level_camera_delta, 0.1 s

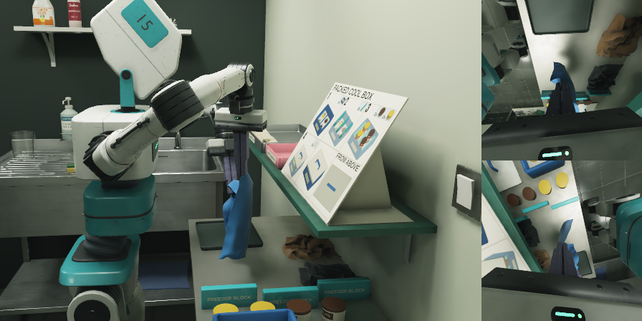R 8 320 1198, 3 99 11, -95 0 32, 2. L -21 437 1382, 13 90 -41, 96 -1 28, 3. Base. Camera 673, 0 24 97, 100 -1 0

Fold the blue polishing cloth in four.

R503514482502487500498 L502479502510506503497 B500500500
